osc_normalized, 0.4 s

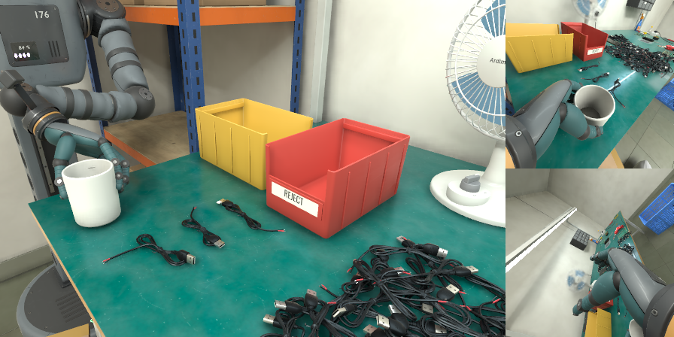R 503 -227 441, 18 98 12, 98 -17 -7, 96, tips 15 -12 123, 21 106 124, 4 106 125, -13 107 122, -28 104 102. L 487 -47 61, 66 -26 -71, -37 -93 0, 71, tips 16 -7 125, 21 -93 126, 4 -92 125, -13 -88 121, -28 -91 108. Camera 1070 -190 351, -68 60 -43, 66 75 0

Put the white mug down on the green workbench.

[0.000, 0.000, 0.000, 0.000, 0.000, 0.000, -1.00, 0.000, 0.000, 0.000, 0.000, 0.000, 0.000, 0.000, 0.000, 0.000, 0.000, 0.000, 0.000, 0.000, 0.000, 0.000, 0.003, 0.001, -0.021, 0.000, 0.000, 0.000, -0.20, -0.016, 0.187, 0.038, -0.002, -0.091, -0.002, -0.005, -0.080, 0.007, -0.001, -0.017, 0.000, 0.000, 0.000, 0.000]
